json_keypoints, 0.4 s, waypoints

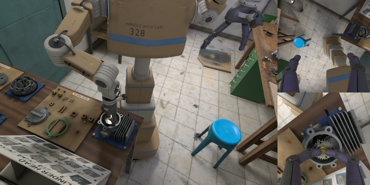R 387 -190 81, -1 1 -100, 87 49 0, 8, tips 0 -13 129, 0 11 130. L 345 221 485, 0 0 -100, 0 -100 0, 126, tips 0 75 146, 0 -74 147. Base. Camera 841 -165 790, -66 14 -74, 9 99 10
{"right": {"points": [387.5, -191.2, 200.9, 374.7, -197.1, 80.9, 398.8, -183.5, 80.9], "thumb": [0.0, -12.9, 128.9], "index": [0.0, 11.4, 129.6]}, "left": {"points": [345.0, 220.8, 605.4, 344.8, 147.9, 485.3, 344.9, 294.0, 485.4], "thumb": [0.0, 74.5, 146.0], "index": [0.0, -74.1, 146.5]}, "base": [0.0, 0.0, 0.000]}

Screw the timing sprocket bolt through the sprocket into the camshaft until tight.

{"right": {"points": [388.2, -190.8, 202.7, 378.7, -195.5, 82.8, 395.4, -184.4, 82.7], "thumb": [0.0, 1.3, 121.1], "index": [0.0, -9.6, 115.7]}, "left": {"points": [345.8, 220.6, 605.0, 345.3, 147.7, 484.9, 345.4, 293.8, 485.1]}}
